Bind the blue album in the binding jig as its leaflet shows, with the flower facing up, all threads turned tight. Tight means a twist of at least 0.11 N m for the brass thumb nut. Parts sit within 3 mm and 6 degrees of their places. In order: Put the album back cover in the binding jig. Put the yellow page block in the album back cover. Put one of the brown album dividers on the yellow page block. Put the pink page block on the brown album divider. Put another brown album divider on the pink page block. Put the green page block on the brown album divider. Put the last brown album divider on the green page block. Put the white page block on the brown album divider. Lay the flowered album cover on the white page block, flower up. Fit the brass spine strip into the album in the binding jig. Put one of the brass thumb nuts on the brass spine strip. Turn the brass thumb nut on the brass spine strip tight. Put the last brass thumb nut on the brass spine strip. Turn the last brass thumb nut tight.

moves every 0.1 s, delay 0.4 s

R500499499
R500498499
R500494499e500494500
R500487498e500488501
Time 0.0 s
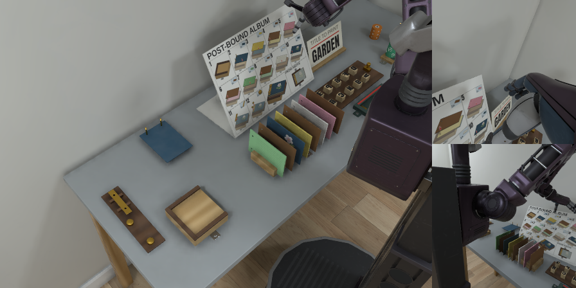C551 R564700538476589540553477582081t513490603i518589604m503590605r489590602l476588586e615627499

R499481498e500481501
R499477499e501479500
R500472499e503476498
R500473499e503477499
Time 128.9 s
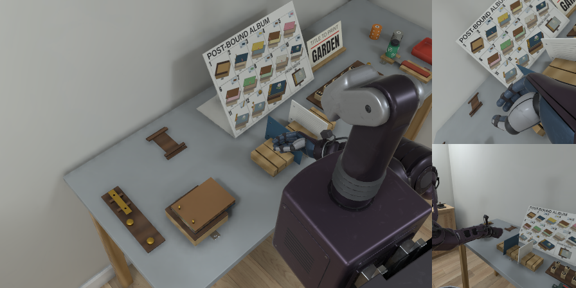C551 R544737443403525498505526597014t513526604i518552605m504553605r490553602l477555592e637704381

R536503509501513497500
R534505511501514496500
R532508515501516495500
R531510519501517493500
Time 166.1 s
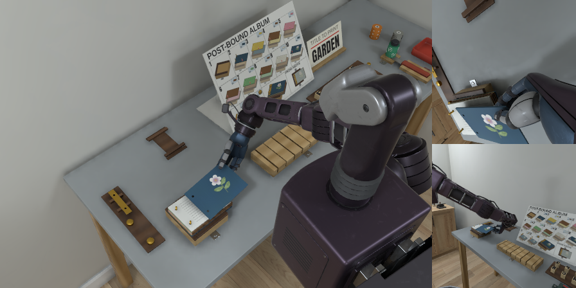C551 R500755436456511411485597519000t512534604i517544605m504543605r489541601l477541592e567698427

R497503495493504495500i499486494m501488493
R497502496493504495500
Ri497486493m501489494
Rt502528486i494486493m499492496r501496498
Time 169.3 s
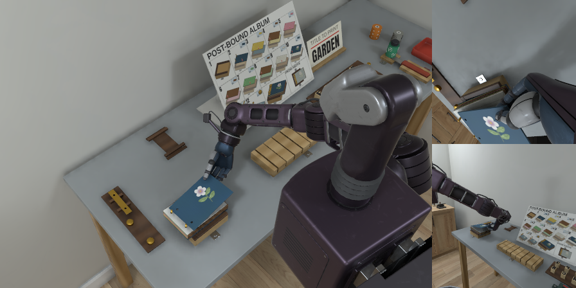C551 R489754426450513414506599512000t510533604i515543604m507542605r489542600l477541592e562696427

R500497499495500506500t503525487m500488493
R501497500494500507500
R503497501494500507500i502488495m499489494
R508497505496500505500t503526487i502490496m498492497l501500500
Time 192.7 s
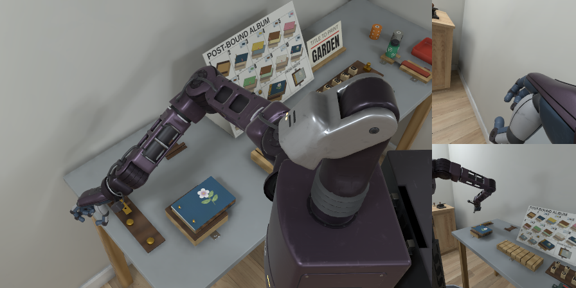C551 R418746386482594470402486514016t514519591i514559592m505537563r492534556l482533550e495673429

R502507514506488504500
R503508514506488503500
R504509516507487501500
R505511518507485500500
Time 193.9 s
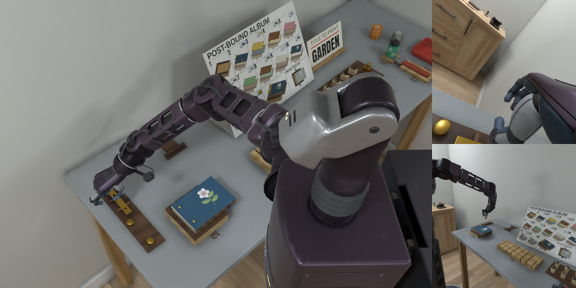C551 R423761411488599488416484448016t514519591i514559592m505537563r492534556l482533550e497679428

R503504505504496497500
hold
R501499499
hold
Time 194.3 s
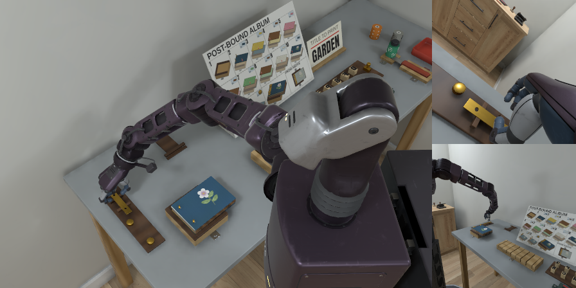C551 R427766417499600498424498435016t514519591i514559592m505537563r492534556l482533550e493680425

hold
hold
hold
hold
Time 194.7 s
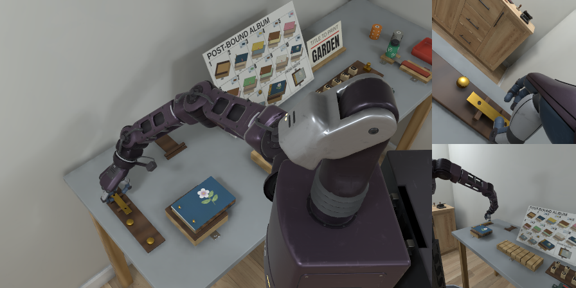C551 R427766418500600500425500434016t514519591i514559592m505537563r492534556l482533550e492680424

R500499498
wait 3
R501508499
R501516500
R501519499
R501515499
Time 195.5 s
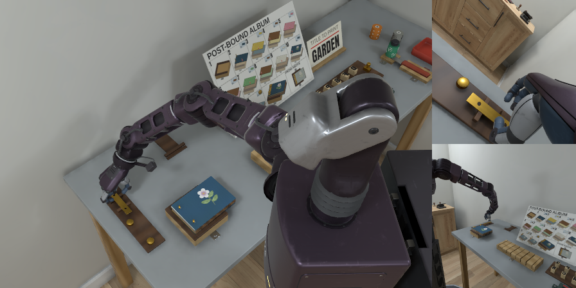C551 R427766417500600500425500434016t514519591i514559592m505537563r492534556l482533550e492680424

R501508499
R501503499
hold
Rt501505500i501495500
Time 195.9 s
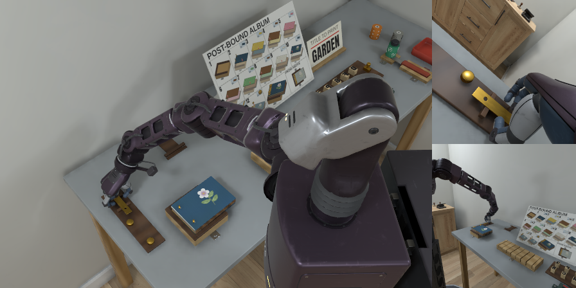C551 R427773417500600500425500434016t514519591i514559592m505537563r492534556l482533550e490686419

hold
Ri500495500
Ri500495500
Rt500501500i500495500
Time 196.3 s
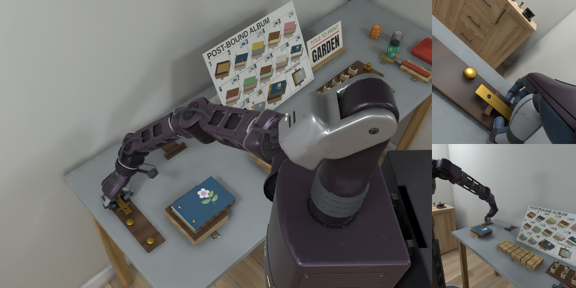C551 R427774417500600500425500434015t514520591i514559592m505537563r492534556l482533550e490687418

Rt500502500i501494500
Rt499499499i500498499
Rt500502498i501497497m500500499r500500499l500500499
Rt500505497i501495496m500500497r500500497l500500498
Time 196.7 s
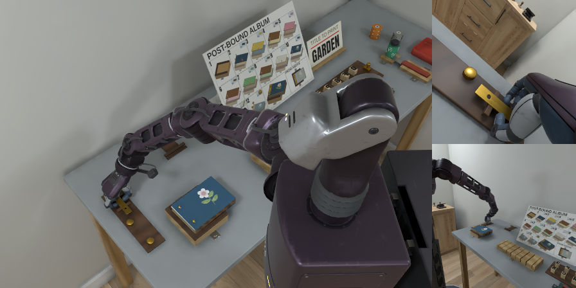C551 R427774417500600500425500434008t515524591i515553592m505536563r492534556l482533550e490687418

Rt501507497l501500498
Ri501494498m500500497l501500498
Rm500500497r500500498l501500498
Rt501505499r500500498
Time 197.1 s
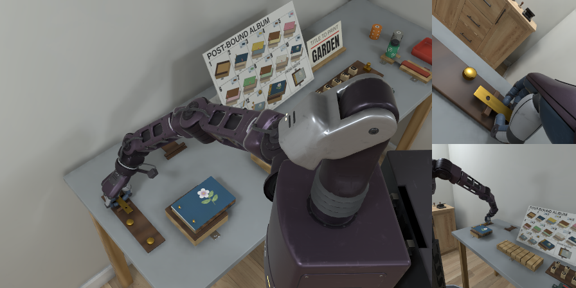C551 R427774417500600500425500434007t514524590i515551591m505537562r492534555l482533550e490687418

Rm500500497r500500498l500500498
hold
R501499499m500500497r500500498l500500498
R500495499t500502499i500496498r500500498
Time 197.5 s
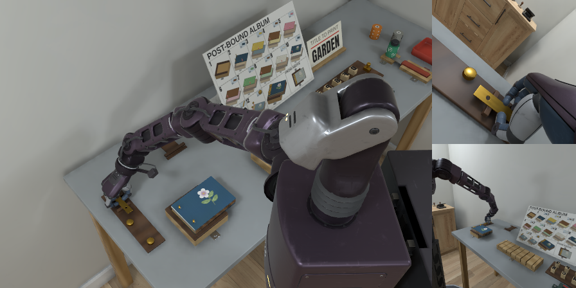C551 R427773417500600500425500434005t515526589i515551591m505537558r492534552l483533547e490687418

R500489499
R500478499t501503499i500497499m500501501r499501499l500501500
R503468499
R510463496t501504498i501496499r500501500
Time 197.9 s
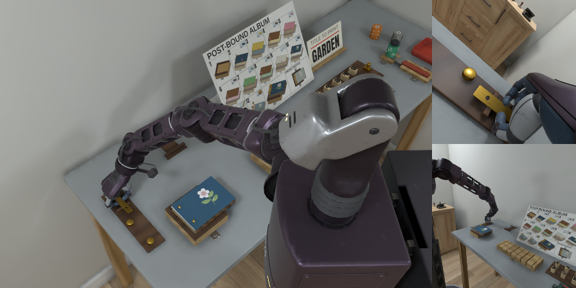C551 R427773417500600500425500434005t515525590i515550591m505537555r492534550l482533545e490686419

R520465493t500505498m500500501r500501501
R533478488
R542492485i501495498
R546499484500499500500t500506498i500494498m500500499r500500499
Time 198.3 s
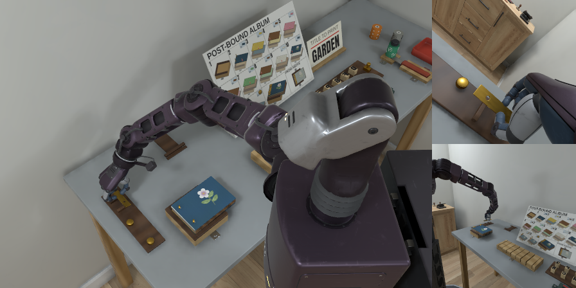C551 R428762417500600500425500434006t515525591i515550591m505537555r491534549l482534545e494675428

R546501484r500501498l500501499
R545502484499498499500t501507497i501494498m500500498
R544502484t501505498i501496498r500501498l500501498
R538502486t500504499i500496499m500501498
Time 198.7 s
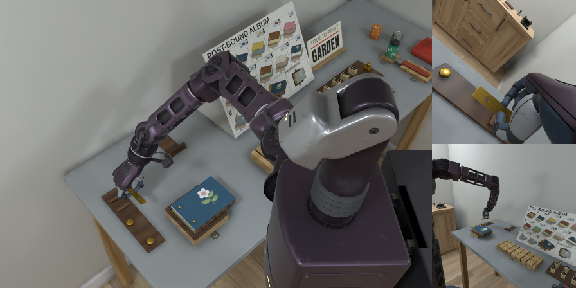C551 R444756412499600501425500434004t515526590i516548591m505537556r492535550l482534545e506665436

R530500488t499501502i499499502m500499508r500498507l501498506
R516500492t499502502r500498508
R505499496500499500500t500503502
Rt500504500i500499500m500501503l500500502
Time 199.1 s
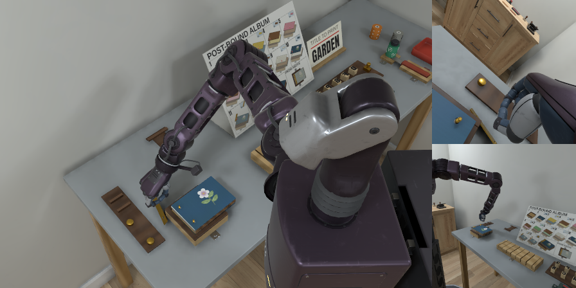C551 R461757406500600500426500433000t515533588i516542589m505537554r492536548l482535543e515661440

Rt500501499i500498499
Rt501502498i501496498m500501499r500500498l500500499
R498499500500503500500t500500499i500498499
R494499504500507500500t500495501i499506500r500500499
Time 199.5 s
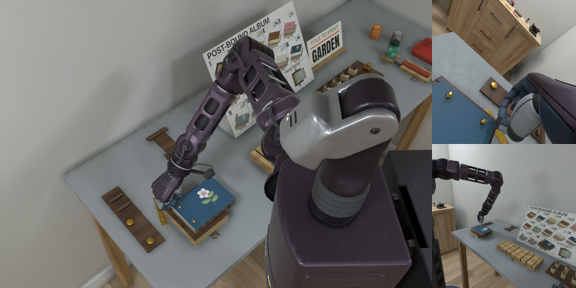C551 R466757405500600500426500432000t515534591i516543592m505536562r492534555l482533550e517661440

R489499509500512500500t499488501i498514500m500500501r500500501l500500501
R486498512500516500500t499487500i498516500
R484498514501519500500
R484498515501519500500r500500501
R487502513501516500500
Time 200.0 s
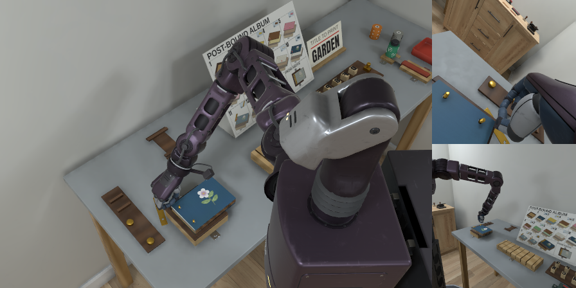C551 R464757406500600499422499437000t514531591i516545592m505537561r492534554l482533549e516660440

R491509509500511500500
R495515505500506500500
R498519501
R500521499501501500500
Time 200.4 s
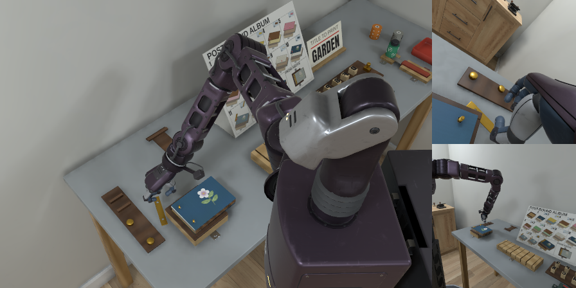C551 R458757413500600500409500459016t513520590i514559592m505537562r492534555l482533550e511658439

R500522499
R500517499
hold
R500501499
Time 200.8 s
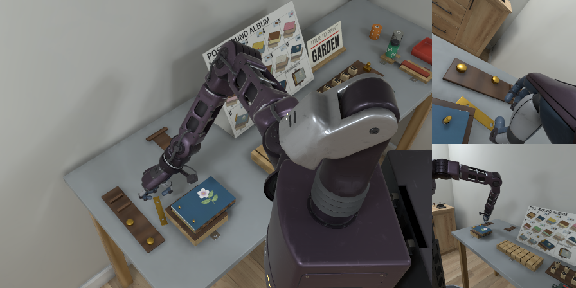C551 R456764415500600500406500467016t513520590i514560592m505537562r492534556l482533550e509664437

hold
hold
R500505498
R500511498
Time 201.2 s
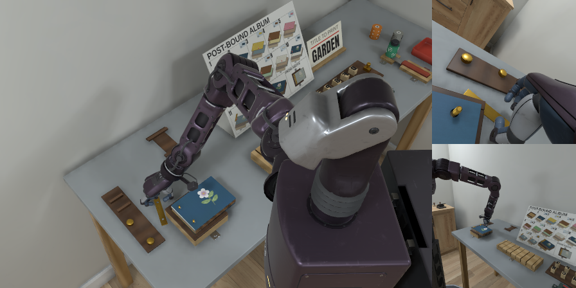C551 R456770415500600500406500467016t513520590i514560592m505537562r492534556l482533550e509669436

R500514498500499500500
R500511499
R501508499
R500505498
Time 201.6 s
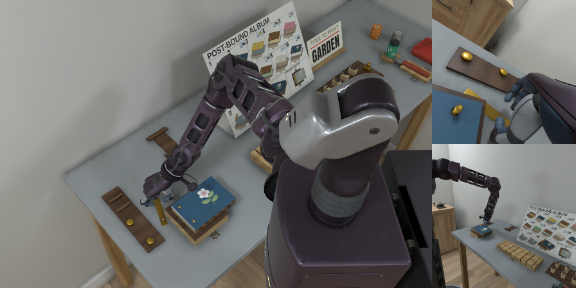C551 R456772415500600500406500467016t513520590i514560592m505537562r492534556l482533550e509671436

R500504498
R500504498
hold
R501501499
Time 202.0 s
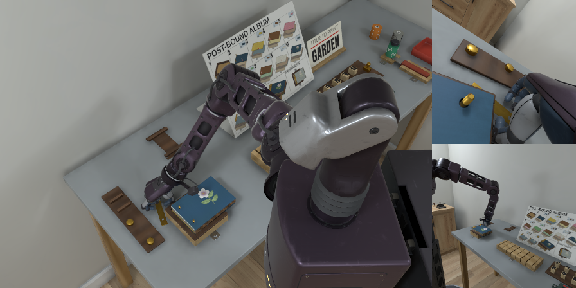C551 R456776415500600500406500466016t513520590i514560592m505537562r492534556l482533550e510676434

hold
Rt501499500i500501501
Rt501505500i500496501
hold
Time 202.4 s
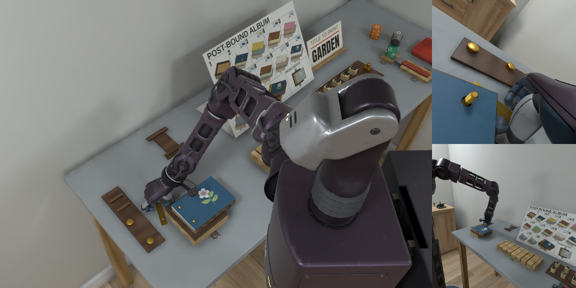C551 R455777415500600500406500466016t513519590i514559591m505537562r492534556l482533550e510677434

Ri500496501
Ri500496500
Ri500496500
Rt500501500i500496500
Rt500502500i500496501
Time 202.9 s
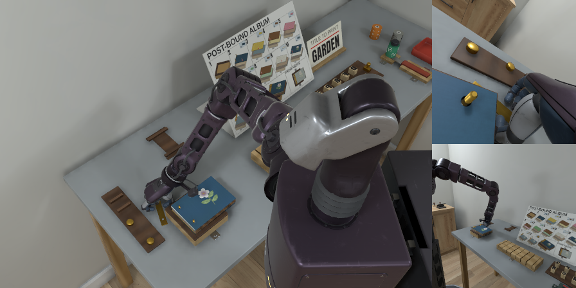C551 R455777415499600500406500466011t514523590i514557591m505537562r492534556l482533550e510677434

Rt500503500i500496501
Rt500499500i500500501
Rt500502499i500498499m500500499r500500499l500500499
Rt500503498i500497498m500500497r500500497l500500498
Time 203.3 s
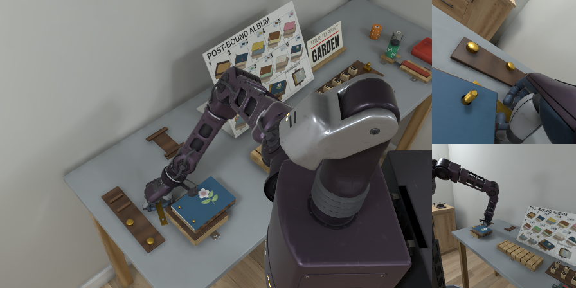C551 R456777415500600500406500467007t515525590i515552591m505537562r492534556l482533550e510677434

Rt500504499l501500498
Rm500500497l501500498
Rm500500497r500500498l501500498
Rr500500498l500500498
R501500498
R501497498m500500498r500500498l500500498
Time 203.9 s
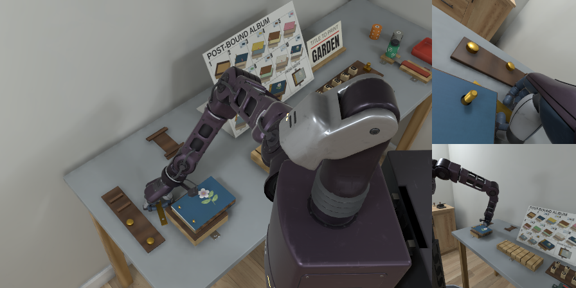C551 R456777415500600500406500467006t515525590i515552591m505537559r492534553l483533548e510677434

R501493498
R500490498i501496499m500500498r500501498l500501498
R500489498
R500490498
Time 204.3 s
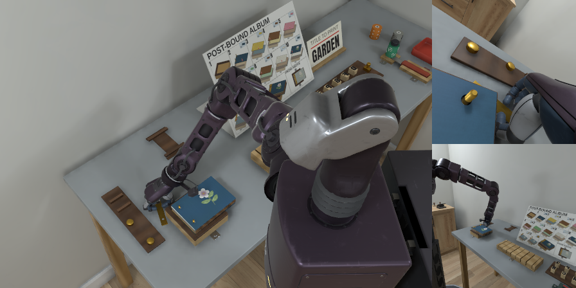C551 R456777415500600500406500466006t515526590i515552591m505537556r492534551l482533546e510676434

R500490498
Rt500505498i500495498r499501499l500501500
hold
R500499498
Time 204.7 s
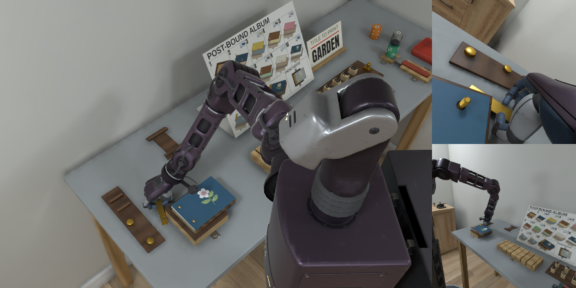C551 R456773415500600500406500466006t514525591i515552591m505537555r492535549l482534544e509672435

hold
hold
R498502500
R497505503
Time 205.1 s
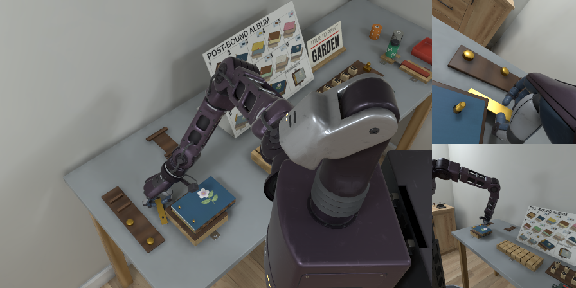C551 R456772415500600500406500466006t514525591i515552592m505537554r491535548l482535544e509671436

R496506504
R497506505
R498505504
R499505502
R499505500
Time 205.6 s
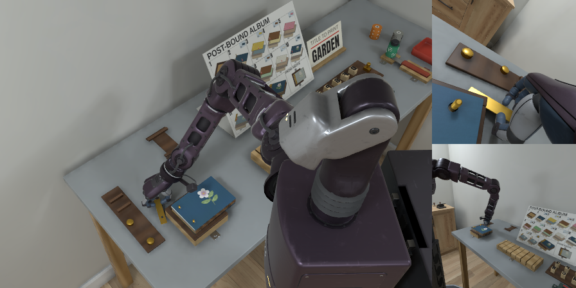C551 R455774416500600500406500466006t514525591i515552592m505537554r491535548l482535544e510674435

R500505500500500500500t501503499i501497499
R500503499t500501500i500499500
Rt500499500i500501500
Rt499496500i499503500
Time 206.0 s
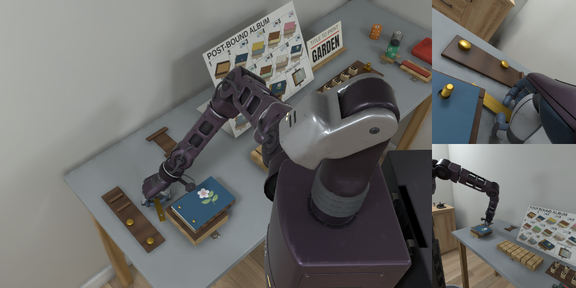C551 R454776418500600500406500466006t514525591i515552592m505537554r491535548l482535544e514679434

Rt499494501i499506500
Rt499493500i499509500m500500504r500499502l500499502
Rt500494500i499509500m500500505r501498503l500499503
Rt500495500i499507500m500500505r500499505
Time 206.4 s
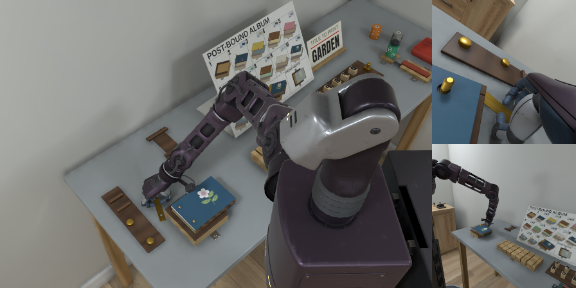C551 R454777418500600500406500466007t514525591i515552591m505537554r491535548l482535544e515681434

R500499498m500500504l501499504
R500497497t500501499i500499500m500500503r500500504
R500496496t501506499i501494499m500499500r500500501l501500501
R501496494m500500497r500500498l500500498
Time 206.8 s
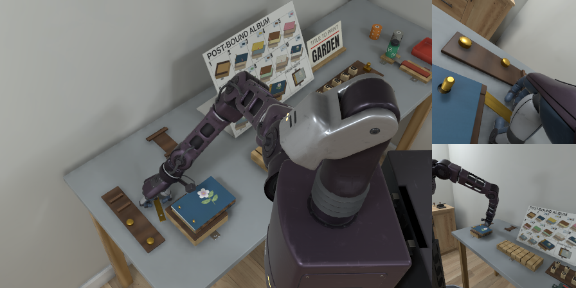C551 R454777418500600500406500466018t514518590i514561591m505537559r492534551l482534547e515681434

R502497492m500500497l500500498
R502498494t500498501i500501501m500500502r500500502l500500501
Ri499503502r500500502l500499502
hold
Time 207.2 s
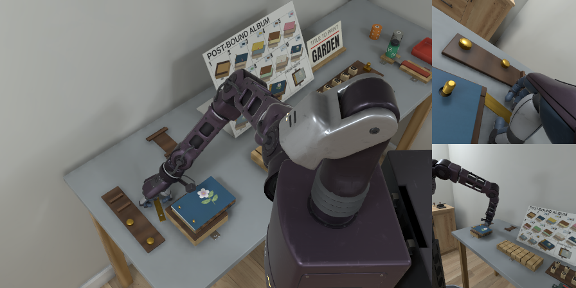C551 R454776417500600500406500466013t514521590i514557590m505536560r492534554l482533548e513678434

Rt500499500r500500501l500500501
R500499498
R501500497
R502502497500499500500
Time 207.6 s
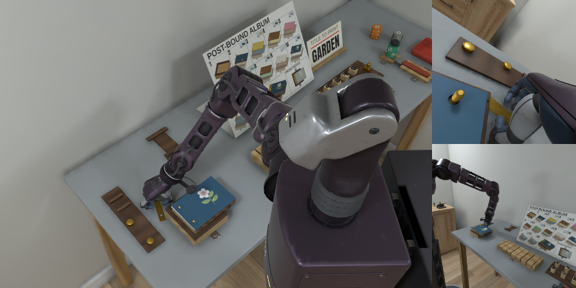C551 R455776416500600500406500466016t514519591i514559592m505536562r492534555l482532549e511677434

R501503498
R501503499
hold
hold
R501501498
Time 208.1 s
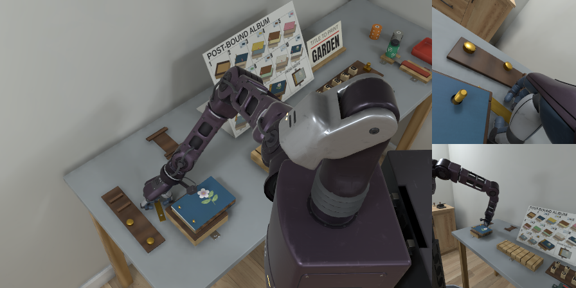C551 R455777416500600500406500466016t514519590i514559592m505536562r492534555l482533550e513678434

Rt500505500i500495500
hold
hold
Ri500496501
Ri500496501
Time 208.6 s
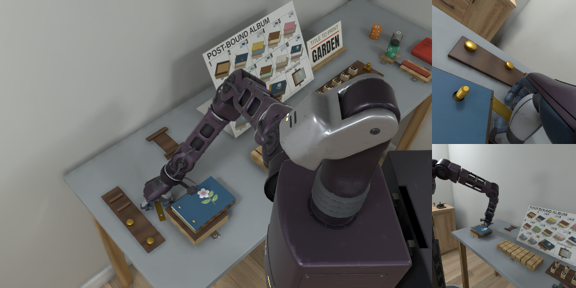C551 R455777416500600500406500466016t514519590i514559591m505536562r492534555l482533550e513679434

Rt500502500i500496501
Rt500503500i500495500
Rt500502500i500501500
Rt500501499i500498499
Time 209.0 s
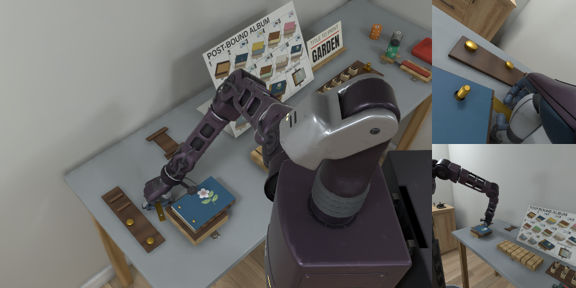C551 R455777416500600500406500466007t514525590i515552591m505536562r492534555l482533550e513679434

Rt501503498i501496498m500500498r500500498l501500498
Rm500500497
Ri501495499r500500497
Rm500500497l500500498
Rm500500497r500500498
R501501498r500500498l500500498
R501500498t500505498m500500497r500500498l501501498
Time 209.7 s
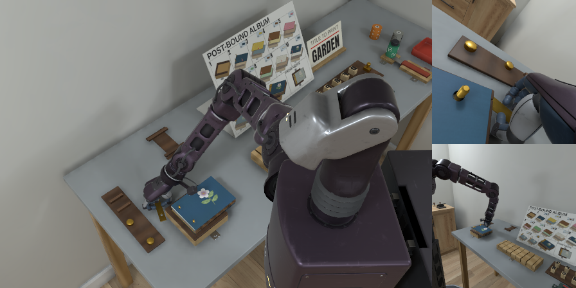C551 R455777416500600500406500466006t515525590i515552591m505536560r492534553l482533548e513679434

R501497497i500494498r500500498
R500493498t501506498i501494498m500500498r500500498l500501498
R499489498i501493497m500501498r500501498
R500488498l500500498
